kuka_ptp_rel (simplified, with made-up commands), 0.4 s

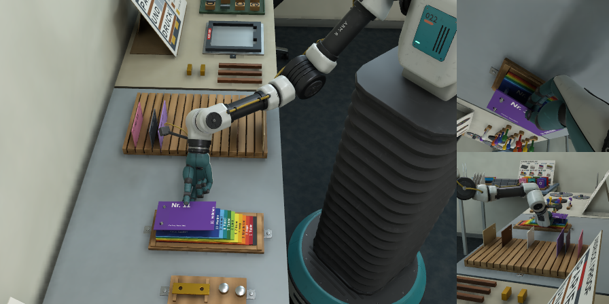R joints 29 13 62 52 -64 121, 629 -223 876, 71 70 -9, -9 -4 -100, 0, tips 15 42 124, 23 55 125, 7 55 125, -10 43 56, -22 41 51. Torso joints 438. Base. Camera 976 411 1853, -41 -54 -74, -79 61 0

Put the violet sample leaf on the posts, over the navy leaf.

PTP_REL {A1 1.42, A2 -1.34, A3 -0.85, A4 -5.78, A5 -2.67, A6 2.88}
SET_thumb({thumb_x -1.0, thumb_y -6.0, thumb_z 2.9})
SET_index({index_x 1.1, index_y 3.4, index_z 1.7})
SET_middle({middle_x -0.6, middle_y 2.4, middle_z 0.7})
